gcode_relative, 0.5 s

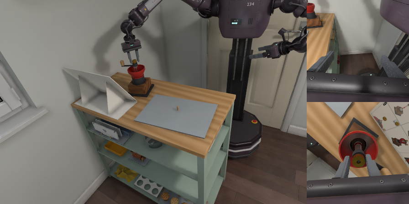R 518 -571 1108, 0 0 -100, 72 -69 0, 36. L 289 103 1088, -31 -88 -36, -95 33 0, 110. Base. Camera 1443 98 1574, -69 -44 -58, -44 89 -15

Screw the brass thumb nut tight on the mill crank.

T1 G91 G1 X-0.1 Y-0.7 Z-0.4 A0.3 B-0.2 C0.6 S28.9
